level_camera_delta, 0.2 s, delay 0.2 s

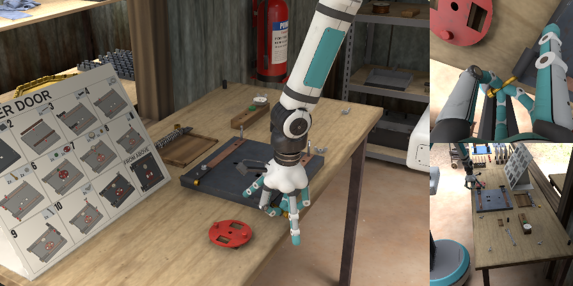R 137 671 978, -4 100 7, 87 0 50, 5, tips 0 -10 132, 100 -33 140, 7 8 132, -7 9 132, -98 -32 142. Base. Camera 704, -1 44 90, 100 3 0

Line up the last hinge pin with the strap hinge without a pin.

R497500499500499500495t500507494i501500500m493496495r506494494l498499499 B500500500
